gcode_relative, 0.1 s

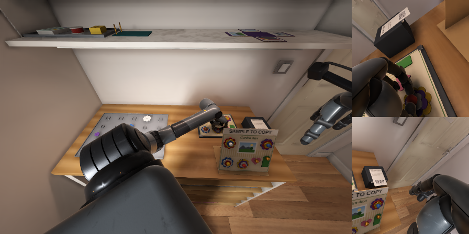R 505 13 390, 0 0 -100, 100 0 0, 96, tips 17 -13 122, 29 106 123, 6 107 125, -18 107 121. L 617 305 24, 0 -1 -100, -89 45 0, 4, tips 17 -31 108, 25 -58 109, 6 -45 63, -13 -42 57. Base. Head 54 44. Camera 99 66 624, 42 58 -70, 81 -59 0

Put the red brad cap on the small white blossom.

T2 G91 G1 X0.0 Y0.0 Z0.0 A0.0 B0.0 C0.0 S5.0
T2 M100 (thumb) -0.1 1.8 0.3
T2 M100 (index) 0.0 -1.6 0.2
